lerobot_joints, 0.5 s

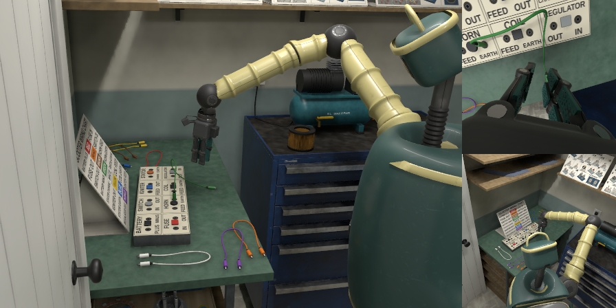R joints 133 35 37 99 -61 -59 39, 797 -239 145, 12 1 -99, 6 -100 -1, 26. Torso joints 594. Base. Camera 31 1132 813, 39 -84 -38, -90 -44 4
{"j1.pos": 133.2, "j2.pos": 35.1, "j3.pos": 37.3, "j4.pos": 99.2, "j5.pos": -61.3, "j6.pos": -58.8, "j7.pos": 38.8, "grip.pos": 23, "t1.pos": 594.3, "forward.pos": 0.0, "left.pos": 0.0, "turn_left.pos": 0.0}

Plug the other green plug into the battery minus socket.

{"j1.pos": 125.6, "j2.pos": 36.8, "j3.pos": 38.9, "j4.pos": 94.1, "j5.pos": -60.6, "j6.pos": -63.6, "j7.pos": 18.0, "grip.pos": 23, "t1.pos": 594.3, "forward.pos": 0.1, "left.pos": 0.0, "turn_left.pos": 0.0}
